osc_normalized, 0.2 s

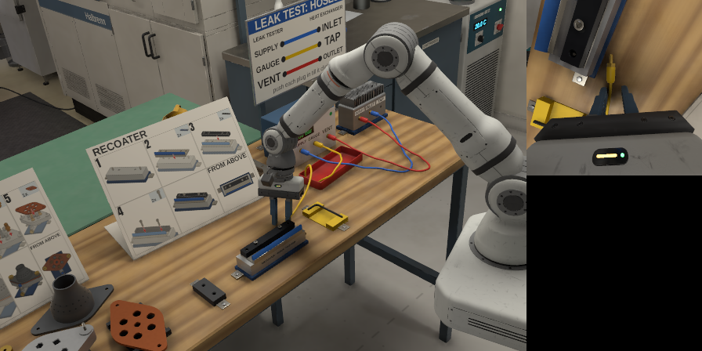R 599 111 14, -5 21 -98, 97 24 0, 26. Base. Camera -94 1151 920, 49 -70 -52, -84 -53 -9

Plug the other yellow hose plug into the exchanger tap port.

[0.052, -0.015, 0.001, 0.000, -0.001, -0.022, 0.53, 0.000, 0.000, 0.000]
